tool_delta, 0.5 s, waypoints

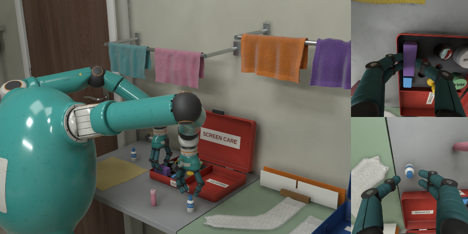R 26 760 1481, 0 100 1, -74 0 67, 38, tips 0 -28 146, 12 27 147, -12 27 147. L -85 782 1758, 1 100 -1, 68 0 74, 21, tips 0 19 145, 12 -19 146, -12 -19 146. Base. Camera 846, -1 31 95, 100 4 0

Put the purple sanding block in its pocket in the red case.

R500500500t500500500i500500500 L500499506500500500485t500490497i500508498m500508498
